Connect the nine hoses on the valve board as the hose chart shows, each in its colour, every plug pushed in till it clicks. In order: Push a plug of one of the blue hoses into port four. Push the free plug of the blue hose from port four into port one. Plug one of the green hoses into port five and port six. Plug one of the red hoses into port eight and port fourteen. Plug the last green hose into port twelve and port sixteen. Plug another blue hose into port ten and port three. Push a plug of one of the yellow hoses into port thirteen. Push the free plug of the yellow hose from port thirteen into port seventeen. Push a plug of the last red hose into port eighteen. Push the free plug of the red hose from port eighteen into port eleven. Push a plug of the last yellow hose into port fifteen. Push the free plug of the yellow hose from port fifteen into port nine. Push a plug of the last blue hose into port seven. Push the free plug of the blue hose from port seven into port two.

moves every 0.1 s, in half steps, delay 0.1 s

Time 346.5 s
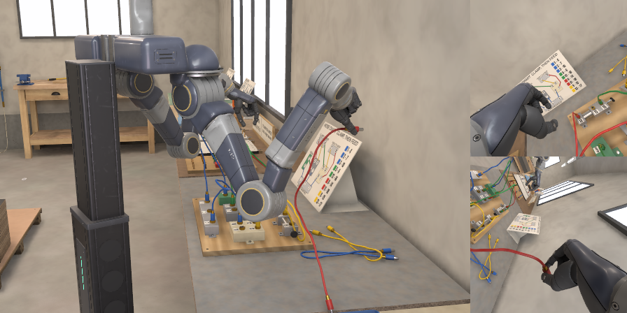C514 R570563567551580532491468594002t514535624i516558626m507545562r490544556l478542551e513594527 L512587726514599502402514488014t515473624i515432626m507456574r490459565l479461559e454599684

R467564564493498538500t504527489i504474488e484510499
R466566562493496538500t505530486i503470485
R469566562493496538500t506534484i506468483
R470566564492498536500t507535482i507466481
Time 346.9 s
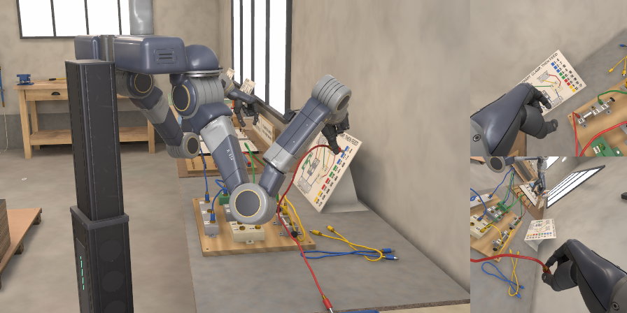C514 R562578580525593528498472596001t512535624i516558626m507545562r490544556l478542551e509597527 L512587726514599502402514488014t515473624i515432626m507456574r490459565l479461559e454599684

R469566562492498536500t507535483
R472564563492496536500
R475562568492496536500t509534483
R480562571491496539500
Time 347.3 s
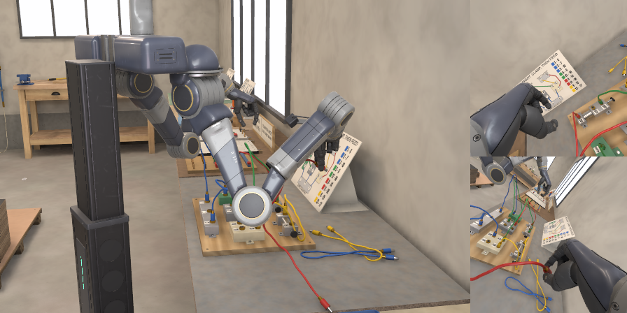C514 R556593595498598522502479598000t510536624i516558626m507545562r490544556l478542551e509601534 L512587726514599502402514488014t515473624i515432626m507456574r490459565l479461559e454599684

R484560576491496539500e523496525
R488558578492496536500
R488558578492496533500
R487560577494498532500
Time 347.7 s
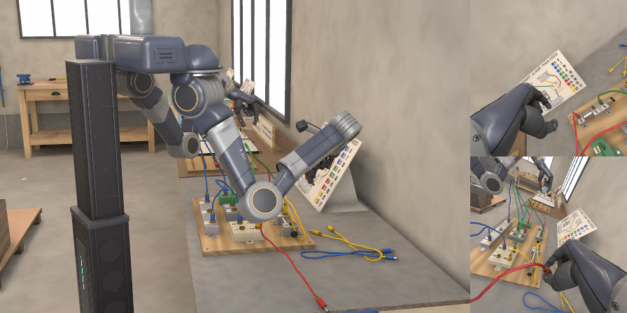C514 R552607611469594514504486599000t510536624i516558626m507545562r490544556l478542551e513601540 L512587726514599502402514488014t515473624i515432626m507456574r490459565l479461559e454599684

R486560575492500530500
R484562573492500530500
R486568569494500532500t511534483
R490572564494500532500
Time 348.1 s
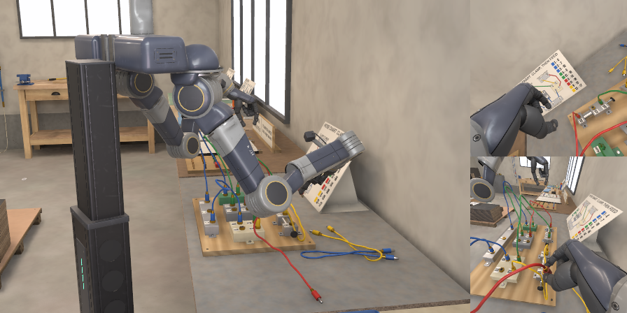C514 R548621628446584508506494600000t510536624i516558626m507545562r490544556l478542551e519600549 L512587726514599502402514488014t515473624i515432626m507456574r490459565l479461559e454599684

R491574556494500529500
R492570543496502525500
R495554526497502517500
R495536514499502508500
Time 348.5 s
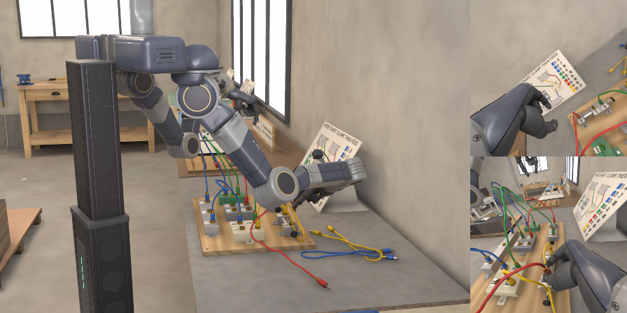C514 R546636640429570505506499600000t511536624i516558626m507545562r490544556l478542551e524598560 L512587727514599502402514488014t515473624i515432626m507456574r490459565l479461559e454599684

R498516504
Rt511534483i506467482
R498498497t510527489i504475488r500500499l500500499
Rt510519493i503482493m500501499l500501499
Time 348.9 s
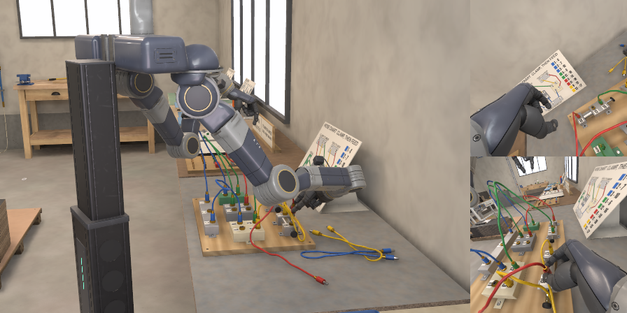C514 R546640641427569505507500600000t511536624i517558626m507545562r490544556l478542551e524598563 L512587726514599502402514488014t515473624i515432626m507456574r490459565l479461559e454599684

Rt509517494i502484494
hold
R500498500t505518494i501482493m500500501 L499498498
L500498497
